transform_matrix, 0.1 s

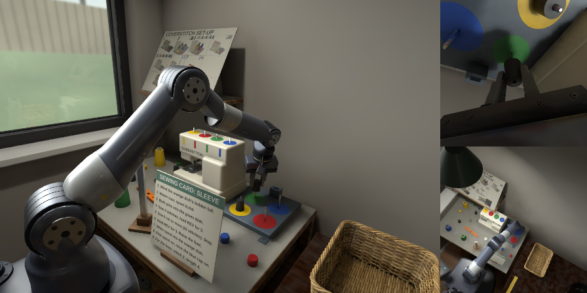R 671 -85 88, 22 21 -95, -71 70 -1, 27. Base. Camera -62 -491 520, 73 59 -33, 64 -77 4
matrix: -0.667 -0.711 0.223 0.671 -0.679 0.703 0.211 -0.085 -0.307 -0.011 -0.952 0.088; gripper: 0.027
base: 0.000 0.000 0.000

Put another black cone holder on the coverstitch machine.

matrix: -0.667 -0.711 0.223 0.671 -0.679 0.703 0.211 -0.085 -0.307 -0.011 -0.952 0.067; gripper: 0.022
